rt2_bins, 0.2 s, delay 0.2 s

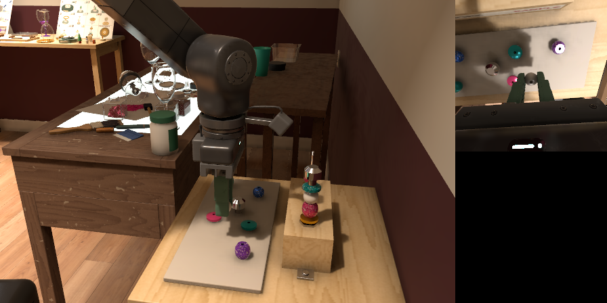R 448 205 865, 0 0 -100, -23 -97 0, 20. Camera 435 -389 1204, 3 92 -38, 100 -3 0

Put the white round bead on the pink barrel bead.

0 157 139 149 128 128 128 231
